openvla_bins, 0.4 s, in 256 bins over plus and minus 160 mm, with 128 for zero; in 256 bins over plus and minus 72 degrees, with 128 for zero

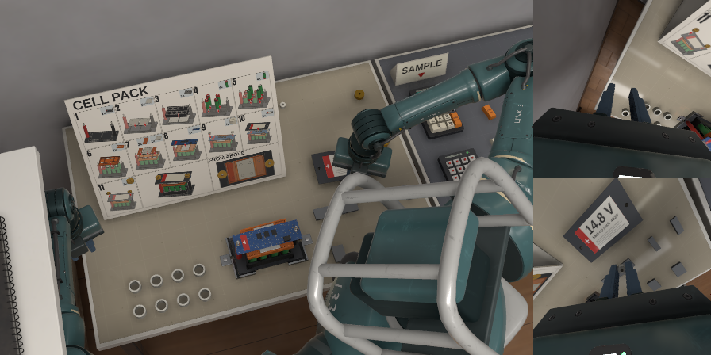R 192 1 1407, -2 44 90, 97 23 -9, 13. L -366 144 1288, -2 44 90, 86 -45 24, 26. Base. Camera 2144, 2 -44 -90

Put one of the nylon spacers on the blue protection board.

81 166 83 129 115 104 22 128 128 128 128 128 128 60 128 128 128
